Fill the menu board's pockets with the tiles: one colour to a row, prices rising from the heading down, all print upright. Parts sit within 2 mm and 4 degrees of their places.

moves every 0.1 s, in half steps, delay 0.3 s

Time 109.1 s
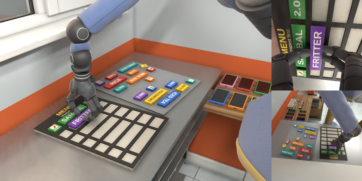C529 R447659478494600501589506454032t500471659i515526660m485526660e534511516

R500502500497500490500
hold
hold
hold
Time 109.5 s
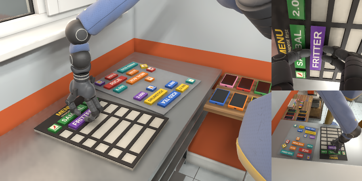C529 R447659478497600500589503454032t500471659i515526660m485525660e533512516

Rt500505497m500497499
R504496499t500502499i500499500m500499500
R502490499t500499500i500501500m500501500
R504482499t500498500i500503500m500502500
R507472502t500496500i500504500m500504500
R514464506500502500500t500498500
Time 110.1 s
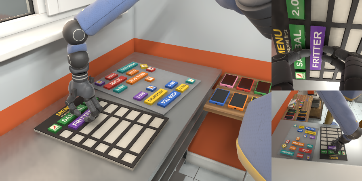C529 R447660478499600500589501454032t500471659i515526660m485525660e532514516

R526464517
R540466527500502500500
R558472542500502500500e548456505
R573476556500504500500
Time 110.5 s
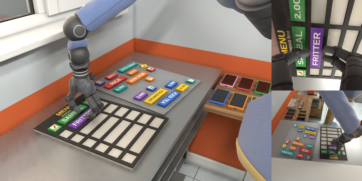C529 R448655479499600500589501454038t500468659i515529660m485529660e534511516

R589482568500504500500
R597486574499504498500
R602492574499504498500e564438496
R601496577500506500500e561446495
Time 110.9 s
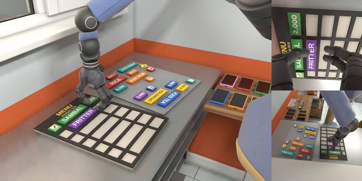C529 R459650487499600500588501452038t500468659i515530660m485529660e544500517

R601498577500506500500e556450492
R602502576e548456491
R594506570500504500500e539468491
R584508563500504500500e532478494
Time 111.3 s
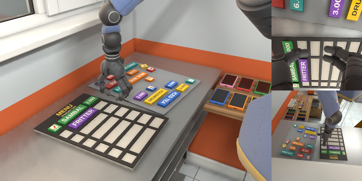C529 R479648503499600500586501449038t500468659i515530660m485530660e558486516

R569512549
R553512540500502500500
R535512524
R522510516501502497500
